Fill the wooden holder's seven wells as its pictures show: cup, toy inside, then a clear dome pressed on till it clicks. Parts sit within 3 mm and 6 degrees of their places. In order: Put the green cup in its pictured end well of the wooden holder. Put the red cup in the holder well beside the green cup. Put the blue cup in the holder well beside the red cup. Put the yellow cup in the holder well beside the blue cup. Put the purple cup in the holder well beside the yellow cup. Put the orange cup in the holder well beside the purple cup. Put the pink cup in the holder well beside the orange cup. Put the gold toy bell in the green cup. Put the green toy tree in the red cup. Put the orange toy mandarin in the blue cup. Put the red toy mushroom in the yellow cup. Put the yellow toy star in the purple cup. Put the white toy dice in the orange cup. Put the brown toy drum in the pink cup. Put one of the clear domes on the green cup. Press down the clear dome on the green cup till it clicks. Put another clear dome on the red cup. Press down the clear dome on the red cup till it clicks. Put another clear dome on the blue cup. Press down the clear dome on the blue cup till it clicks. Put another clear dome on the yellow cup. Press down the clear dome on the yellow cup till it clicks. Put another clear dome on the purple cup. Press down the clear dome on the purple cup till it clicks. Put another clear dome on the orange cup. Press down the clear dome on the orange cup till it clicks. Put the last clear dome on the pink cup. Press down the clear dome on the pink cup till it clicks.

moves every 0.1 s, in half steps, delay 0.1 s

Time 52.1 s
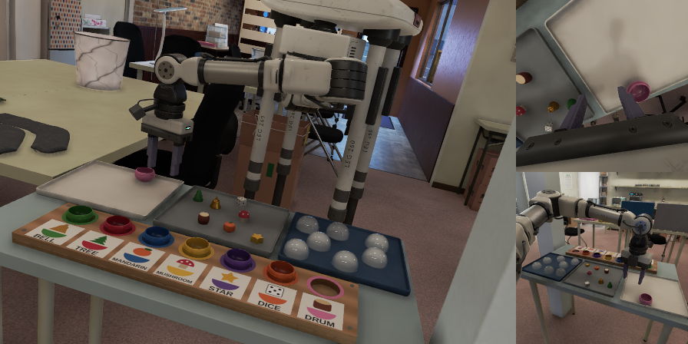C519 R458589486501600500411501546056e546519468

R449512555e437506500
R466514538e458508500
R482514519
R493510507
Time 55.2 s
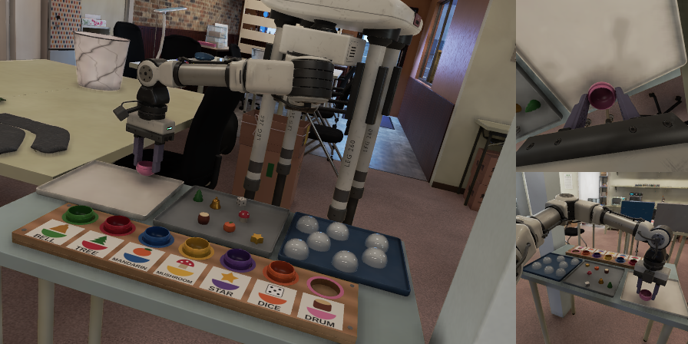C519 R449593498501600500411500546047e534520467

R576478429e597488507
R580490424e598498510
R580496424e593504514
R580500424e588506517
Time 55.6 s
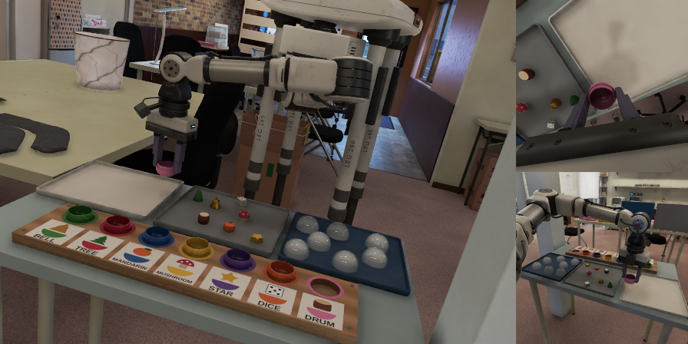C519 R464588483500600500411500546047e554518469

R583502424e583508521
R583500424e576506524
R580500424e569502526
R580500424e562506526
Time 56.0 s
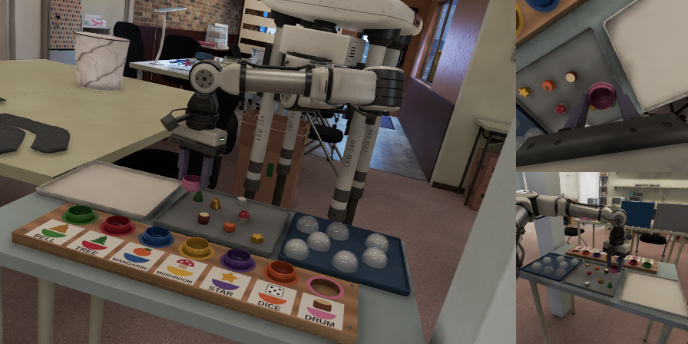C519 R482588466500600501411500546047e572520473

R580500424e559508527
R581500425e551508525
R581500425e546508525
R580500424e538508522
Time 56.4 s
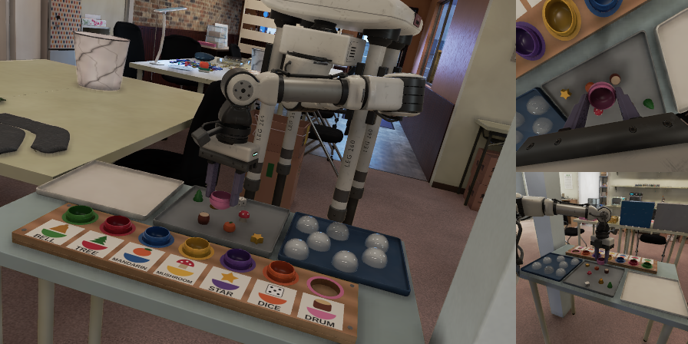C519 R499588449500600501411500546047e585521479

R580500424e531506519
R580500424e526508516
R581500425e519510511
R581500425e515506510
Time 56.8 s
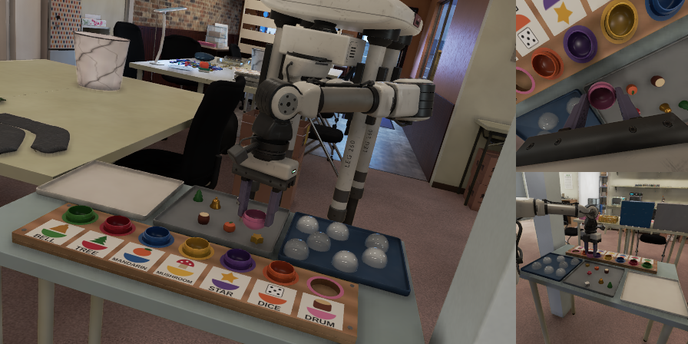C519 R516588432500600501411500546047e592523483

R580500424e508506506
R579502426e501510498
R578506427e498514496
R567514435e493516493
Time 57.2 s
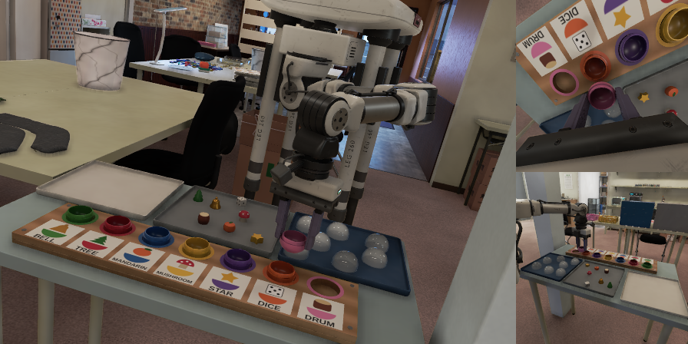C519 R534588416500600501411500546047e594525484

R554518447e491516491
R536520466e493512493
R519518484
R505512493
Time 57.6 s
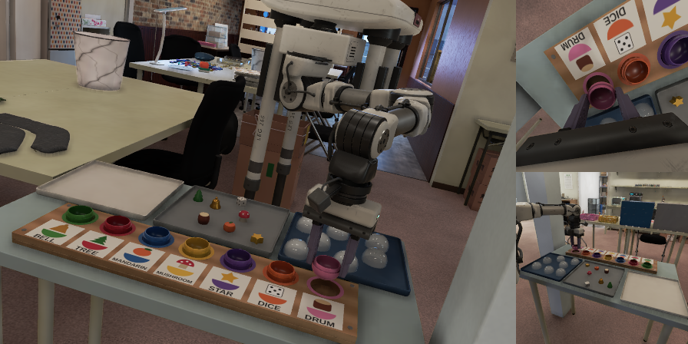C519 R546591404500600501411500546047e592529482

hold
hold
R500500500
hold
